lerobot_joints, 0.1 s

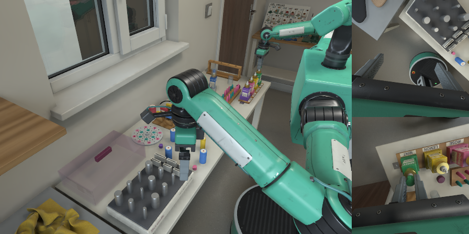R joints 50 113 -59 117 -79 77 19, 331 -596 133, 0 2 -100, 21 98 2, 17. L joints 165 85 -137 105 -78 115 -140, 420 554 315, 1 2 -100, 35 -94 -1, 110. Torso joints 538. Base. Camera 255 1016 783, 31 -77 -56, -93 -38 0
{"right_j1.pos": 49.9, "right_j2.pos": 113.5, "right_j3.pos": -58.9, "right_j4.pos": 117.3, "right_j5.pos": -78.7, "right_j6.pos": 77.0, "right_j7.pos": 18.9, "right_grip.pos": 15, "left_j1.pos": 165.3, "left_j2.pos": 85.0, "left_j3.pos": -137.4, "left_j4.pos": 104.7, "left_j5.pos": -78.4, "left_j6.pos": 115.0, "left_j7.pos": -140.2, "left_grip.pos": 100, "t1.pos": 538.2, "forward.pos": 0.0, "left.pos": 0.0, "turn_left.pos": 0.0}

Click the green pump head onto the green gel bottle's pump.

{"right_j1.pos": 49.7, "right_j2.pos": 113.4, "right_j3.pos": -59.3, "right_j4.pos": 117.4, "right_j5.pos": -78.9, "right_j6.pos": 76.6, "right_j7.pos": 19.1, "right_grip.pos": 27, "left_j1.pos": 165.3, "left_j2.pos": 85.0, "left_j3.pos": -137.4, "left_j4.pos": 104.8, "left_j5.pos": -78.4, "left_j6.pos": 115.0, "left_j7.pos": -140.2, "left_grip.pos": 100, "t1.pos": 538.2, "forward.pos": 0.0, "left.pos": -0.1, "turn_left.pos": 0.0}
